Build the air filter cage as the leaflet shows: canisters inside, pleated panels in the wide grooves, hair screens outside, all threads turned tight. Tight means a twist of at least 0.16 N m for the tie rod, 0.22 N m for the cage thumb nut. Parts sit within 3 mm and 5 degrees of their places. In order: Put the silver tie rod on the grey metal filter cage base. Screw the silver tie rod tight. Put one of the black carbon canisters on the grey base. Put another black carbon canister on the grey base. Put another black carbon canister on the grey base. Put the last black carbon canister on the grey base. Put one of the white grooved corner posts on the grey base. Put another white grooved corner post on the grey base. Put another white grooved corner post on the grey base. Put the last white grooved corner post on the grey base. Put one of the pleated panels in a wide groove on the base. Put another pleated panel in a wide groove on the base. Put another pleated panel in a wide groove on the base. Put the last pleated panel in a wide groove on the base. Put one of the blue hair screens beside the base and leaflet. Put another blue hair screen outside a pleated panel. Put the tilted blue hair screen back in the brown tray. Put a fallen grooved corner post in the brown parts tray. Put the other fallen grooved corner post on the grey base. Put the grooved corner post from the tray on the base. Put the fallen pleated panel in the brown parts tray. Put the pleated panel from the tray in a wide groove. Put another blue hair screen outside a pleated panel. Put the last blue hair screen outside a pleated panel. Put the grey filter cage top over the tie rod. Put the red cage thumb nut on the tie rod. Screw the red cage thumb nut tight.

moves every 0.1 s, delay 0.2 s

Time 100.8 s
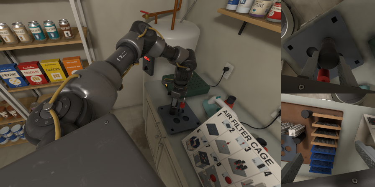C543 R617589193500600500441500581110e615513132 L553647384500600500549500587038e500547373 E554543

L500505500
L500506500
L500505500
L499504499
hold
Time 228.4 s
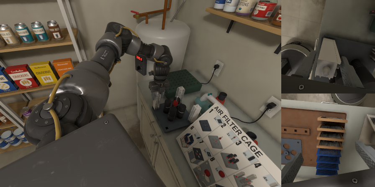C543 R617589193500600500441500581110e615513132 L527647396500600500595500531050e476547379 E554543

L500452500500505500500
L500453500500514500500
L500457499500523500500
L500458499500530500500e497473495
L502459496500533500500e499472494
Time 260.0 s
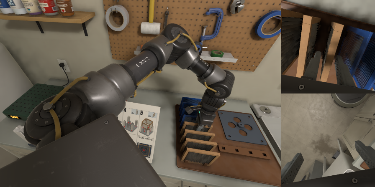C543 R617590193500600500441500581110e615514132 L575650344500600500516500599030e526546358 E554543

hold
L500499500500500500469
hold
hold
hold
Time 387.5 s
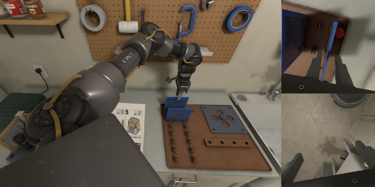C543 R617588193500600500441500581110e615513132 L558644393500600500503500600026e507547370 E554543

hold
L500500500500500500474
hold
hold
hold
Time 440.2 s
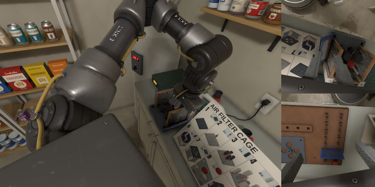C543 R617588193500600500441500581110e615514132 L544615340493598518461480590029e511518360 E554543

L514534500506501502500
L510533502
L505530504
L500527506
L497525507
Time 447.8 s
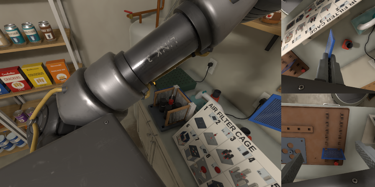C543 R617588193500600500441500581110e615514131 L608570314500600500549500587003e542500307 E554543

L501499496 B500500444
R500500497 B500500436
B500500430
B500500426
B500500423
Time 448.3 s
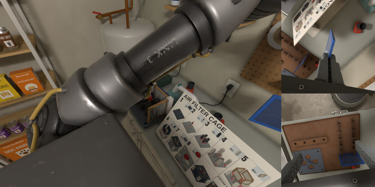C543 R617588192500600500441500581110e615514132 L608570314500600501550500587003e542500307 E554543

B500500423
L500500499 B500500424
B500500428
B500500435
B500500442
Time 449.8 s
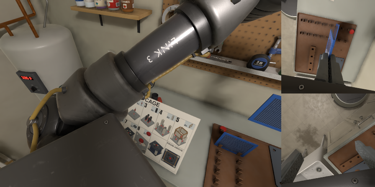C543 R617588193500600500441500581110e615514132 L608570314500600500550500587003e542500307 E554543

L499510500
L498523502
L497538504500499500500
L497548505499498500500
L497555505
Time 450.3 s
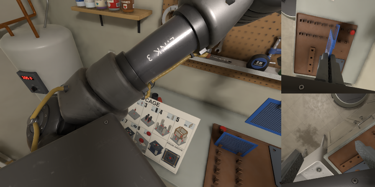C543 R617588193500600500441500581110e615514132 L608579315500600501550499587003e542503312 E554543

L497557504
L497557503e506529520
L497558502500499499500e507531516
L498559501
L499558500
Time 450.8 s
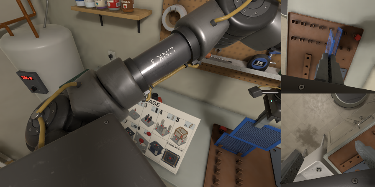C543 R617588193500600500441500581110e615514132 L606608317500600500548500588003e546518323 E554543

L499552500
L500545500
L500533500e506527502
L500521500e504519501
L499510500e502511501
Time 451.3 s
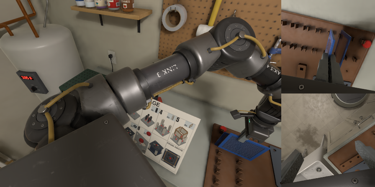C543 R617588193500600500441500581110e615514132 L606633316500600500548500588003e550536326 E554543

L499503500500500500500
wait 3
L500500500
hold
L501500500
hold
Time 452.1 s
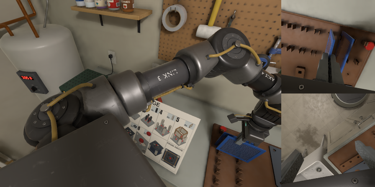C543 R617588193500600500441500581110e615514132 L606635317500600500548500588003e550538327 E554543

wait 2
L499500500
L498500501
L498501502
L499503502
L500505501
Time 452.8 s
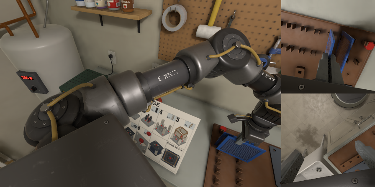C543 R617588193500600500441500581110e615514132 L606636317500600500548500588003e550539327 E554543

L500506500
L500506499
L500506500
L500506500
L500506500
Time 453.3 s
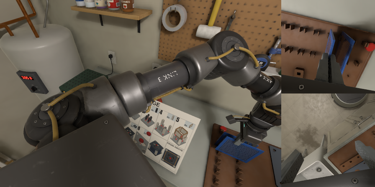C543 R617588193500600500441500581110e615514132 L606638317500600500548500588003e550541327 E554543

L500506500
L500506500
L499506500
L499506500
L500506500
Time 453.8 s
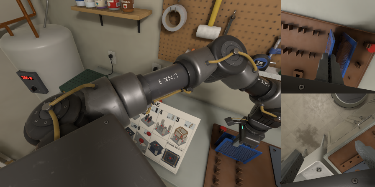C543 R617588193500600500441500581110e615514132 L606642317500600500548500588003e551543327 E554543

L500506500e500509502
L500506500e500510502
L500506501
L500505501
L499504500
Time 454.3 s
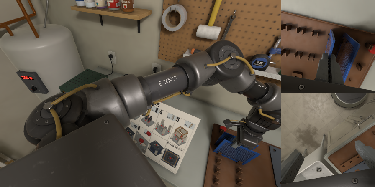C543 R617588193500600500441500581110e615514132 L606645317500600500548500588003e551547327 E554543

hold
L500499500
L500499500
hold
hold
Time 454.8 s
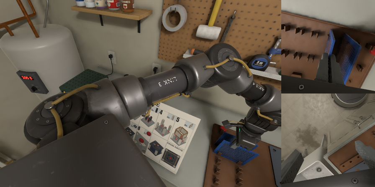C543 R617588193500600500441500581110e615514132 L606646317500600500548500588003e551548327 E554543

hold
hold
L500500500500500500523
hold
hold
hold
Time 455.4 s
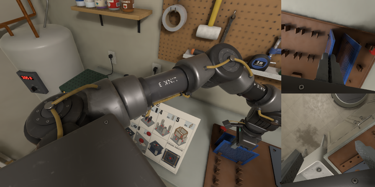C543 R617588193500600500441500581110e615514132 L606646317500600500548500588015e551548327 E554543

hold
hold
L500496500
L500486500
L500473500
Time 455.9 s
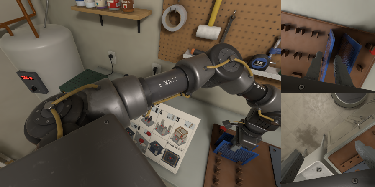C543 R617588193500600500441500581110e615514132 L606645317500600500548500588026e551547327 E554543

L499457500
L497446501500499500536
L494440504500496500500
L488441507500492501500e484458508
L479445513500490501500e477459515
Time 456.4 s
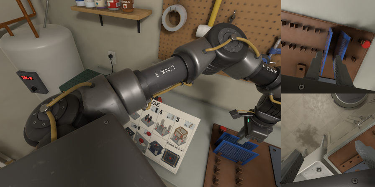C543 R617588193500600500441500581110e615514132 L605623318501600500546499589031e547533330 E554543

L470451518500489501500
L461461524499488500500
L453472529499488500500e456471535
L448484532500488501500e453477535
L445492533500488501500e452486536
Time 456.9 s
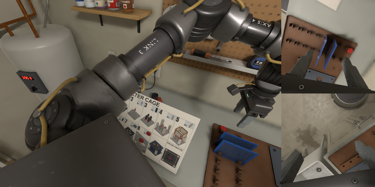C543 R617588193500600500441500581110e615514132 L589601327501600500528500596062e531515343 E554543

L446497532499488501500e451496537
L447500532499488501500e450499534
L449501531500488501500
L455501527500489500500
L465500520500491500500
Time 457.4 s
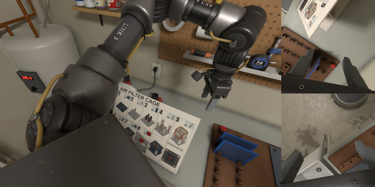C543 R617588193500600500441500581110e615514132 L563598343500600500507500600062e506511360 E554543

L478500513500494501500
L490500506500497501500
hold
hold
hold
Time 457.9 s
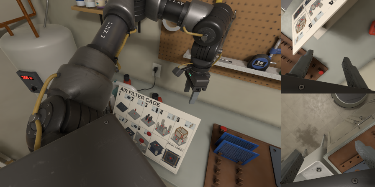C543 R617588193500600500441500581110e615514132 L552599350500600500498500600062e495513365 E554543

hold
hold
hold
L499499500
hold
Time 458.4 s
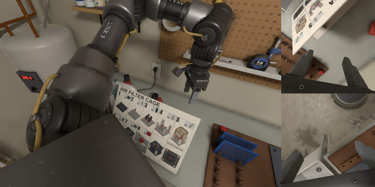C543 R617588193500600500441500581110e615514132 L552599349500600500498500600062e495513365 E554543

hold
hold
B500500502
B500500511
B500500527
L499501501 B500500544
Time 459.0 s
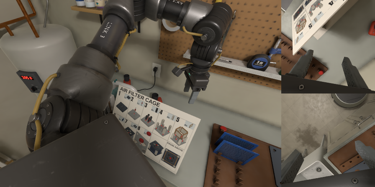C543 R617588193500600500441500581110e616514133 L552598350500600500498500600062e494513365 E554543

R499499503 L498501503 B500500556
R499499504 L497501503 B500500564
B500500567
B500500567
B500500560
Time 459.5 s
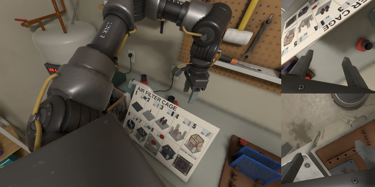C543 R617588193500600500441500581110e618514136 L552599350500600500498500600062e491513365 E554543

B500500550
B500500536
R500500498 L501499499 B500500520
B498500506
L502499498 B491500500
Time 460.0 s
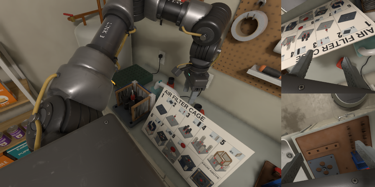C543 R617588193500600500441500581110e616513132 L552599350500600500498500600062e494513365 E554543

B481500499
R497499497 B470500499
B461500500
B453500500
B446500500
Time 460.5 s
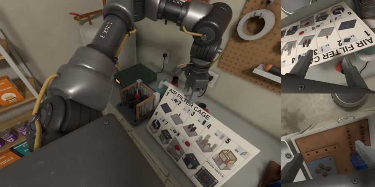C543 R617588193499600500441500581110e612514130 L552599349500600500498500600062e491512363 E554543

B441500500
B437500500
L500500499 B433500500
B433500500
B433500500
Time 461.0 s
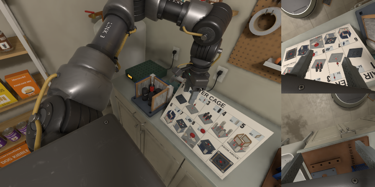C543 R617588193500600500441500581110e611514130 L552599350500600500498500600062e491513363 E554543

B435500500
B438500500
B444500501
B451500501
B458500500
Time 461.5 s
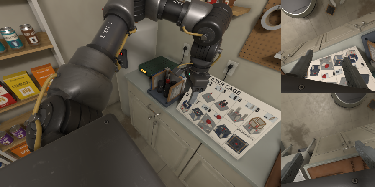C543 R617588193500600500441500581110e613514131 L552598350500600500498500600062e493513364 E554543

B467500500
B476500500
B486500500
B495500502
B500500510
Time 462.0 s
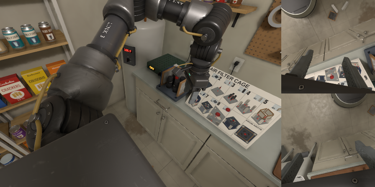C543 R617588193500600500441500581110e616514132 L552598350500600500498500600062e496513366 E554543

B501500523
R500500502 L499501502 B501500537
B500500548
R497498502 B500500558
B500500566
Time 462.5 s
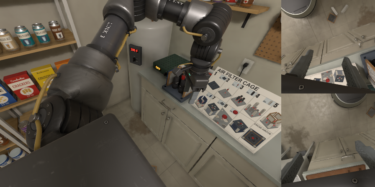C543 R617588193500600500441500581110e616514135 L552599350500600500498500600062e491513366 E554543

L499500501 B500500572
B500500575
B500500574
R499500500 B500500572
B500500567
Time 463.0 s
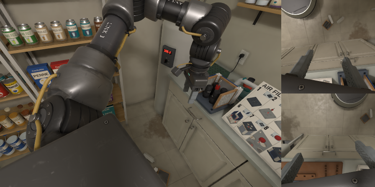C543 R617588193500600500441500581110e617513136 L551599350500600500498500600062e490513366 E554543

B500500560
B500500550
L502499498 B500500539
R501500498 B500500526
R500500498 B500500512
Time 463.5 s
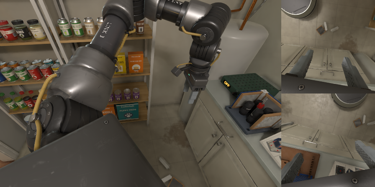C543 R617588193500600500441500581110e617513134 L552599350500600500498500600062e493513365 E554543

R500500497 L501500498
hold
R500500499
hold
hold
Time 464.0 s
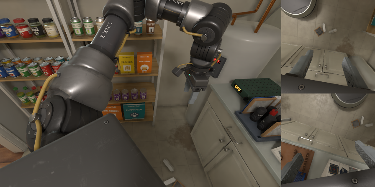C543 R617588193500600500441500581110e615514132 L552599350500600500498500600062e495513366 E554543

hold
E489505
E463516
E429531
E398544
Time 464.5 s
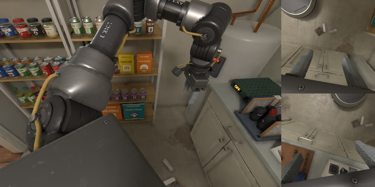C544 R618588196500600500439500580110e617513135 L549598351500600500495500600062e492512365 E553544

E379553
E377553
E392547
E422534
hold
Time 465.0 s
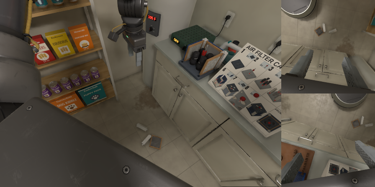C557 R618583267500600500406500535110e650509215 L477594361500600500443500582062e420508343 E521558

hold
hold
hold
hold
hold
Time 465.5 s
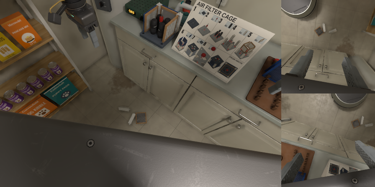C563 R608582292500600500401500515110e650507248 L451592355500600500427500568062e399506326 E509563

hold
R500501500 L500501500
R500503500e500504500 L500503500e500504500
R500508500e500508500 L500508500e500508500
R500512500e500513500 L500512500e500512500
R500516500e500516500 L500516500e500516500
R500520500e500520500 L500520500e500520500
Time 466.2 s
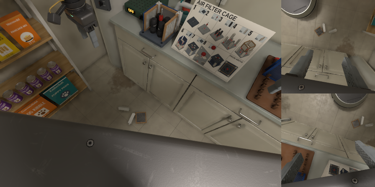C563 R608582292500600500401500515110e650507248 L451592355500600500427500568062e399506326 E509563

R500524500e500523500 L500524500e500523501
R500528500e501525501 L500528500e500526502
R500526500e501524501 L500526500e500524501
R500522500e500522500 L500522500e500522500
R500520500e500521499 L500520500e500521499
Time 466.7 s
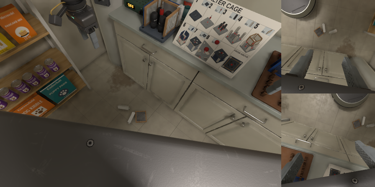C563 R608584292500600500401500515110e650508248 L451594355500600500427500568062e399507326 E509563

R499522499e500523500 L500522499e500523500
R499523499e500524501 L499523499e500523500
R500522500e500522500 L499522500e500522500
R500521501e500521499 L500521501e500521500
R500521500e500521500 L500521500e500522500
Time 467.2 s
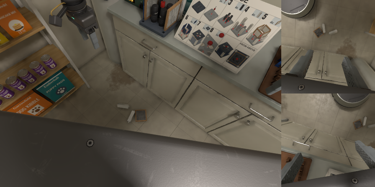C563 R608583292500600500401500515110e650508248 L451594355500600500427500568062e399507326 E509563

R500521500e500522500 L500521500e500522500
R500522500e500523500 L500522500e500522500
R500522500e500522500 L500522500e500522500
R500521500e500521499 L500521500e500521500
R500522500e500522500 L500522500e500522500
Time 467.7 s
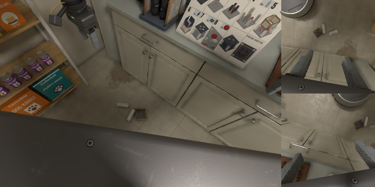C563 R608583292500600500401500515110e650508248 L451594355500600500427500568062e399507326 E509563

R500523499e500523500 L500523499e500523500
R500522499e500522500 L500522499e500522500
R500521500e500521500 L500521500e500521500
R500520500e500521500 L500520500e500521500
R500520500e500521500 L500521500e500521500
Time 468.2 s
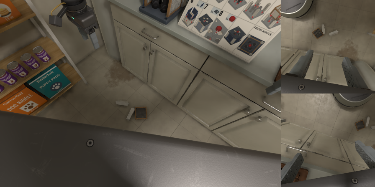C563 R608583292500600500401500515110e650508248 L451594355500600500427500568062e399507326 E509563

R500520500e500521500 L500521500e500521500
R500521500e500521500 L500520500e500521500
R500521500e500521500 L500520500e500521500
R500520500e500520500 L499520500e500520499
R500520500e500520500 L499521500e500521500
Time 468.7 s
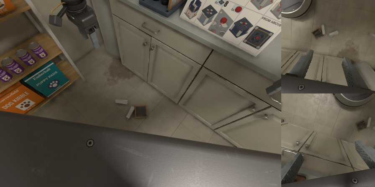C563 R608583292500600500401500515110e650508248 L451594355500600500427500568062e399507326 E509563

R500521500e500521500 L500521500e500521500
R499520500e500521500 L500520500e500521500
R500517500e499519499 L500517500e500519499
R500514500e499516498 L500513500e500516498
R500509499e499511499 L500509499e500510498
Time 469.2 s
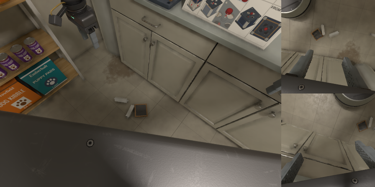C563 R608583292500600500401500515110e650508248 L451593355500600500427500568062e399507326 E509563

R500504499
hold
R500501500 L500501500
hold
hold
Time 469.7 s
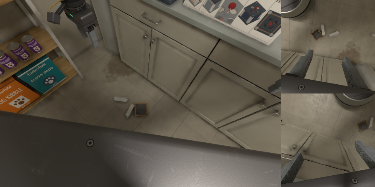C563 R608582292500600500401500515110e650507248 L451592355500600500427500568062e399506326 E509563

hold
L500501500
R500503500e500504500 L500503500e500504500
R500508500e500508500 L500508500e500508500
R500513500e500513500 L500512500e500513500
R500516500e500516500 L500516500e500516500
